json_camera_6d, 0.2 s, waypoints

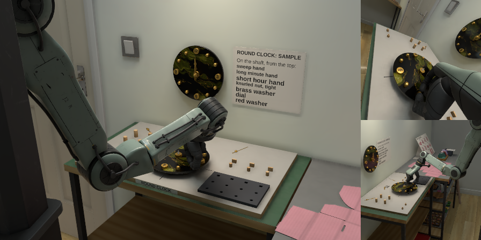R 41 151 1277, 2 93 38, -27 -36 90, 2, tips 25 40 129, 25 67 131, 8 54 76, -14 52 68. Base. Camera 1517, -2 -93 -38
{"arm": {"position": [0.041, 0.151, 1.277], "rotation": [-0.963, 0.120, -0.240, -0.267, -0.357, 0.895], "gripper": 0.002, "thumb": [0.025, 0.040, 0.129], "index": [0.025, 0.067, 0.131], "middle": [0.008, 0.054, 0.076], "ring": [-0.014, 0.052, 0.068]}, "base": [0.000, 0.000, 0.000]}

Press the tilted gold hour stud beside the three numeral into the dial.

{"arm": {"position": [0.041, 0.144, 1.275], "rotation": [-0.963, 0.121, -0.240, -0.267, -0.358, 0.895], "gripper": 0.005, "thumb": [0.025, 0.037, 0.129], "index": [0.024, 0.070, 0.131], "middle": [0.008, 0.054, 0.078], "ring": [-0.014, 0.052, 0.069]}, "base": [0.000, 0.000, 0.000]}
